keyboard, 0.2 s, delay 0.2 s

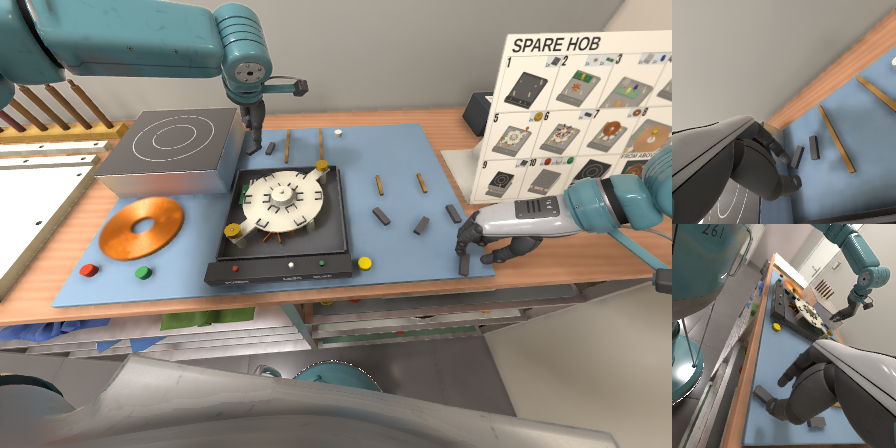R 232 336 173, 0 100 0, -93 0 37, 11, tips 16 28 124, 15 65 126, 6 43 74. L -186 309 461, -15 99 -7, 41 0 -91, 11, tips 15 -28 124, 15 -65 125, 6 -44 74. Base. Camera 390, 0 82 57, 100 0 0

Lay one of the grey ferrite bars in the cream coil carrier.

L> a8 f7 w11 q8
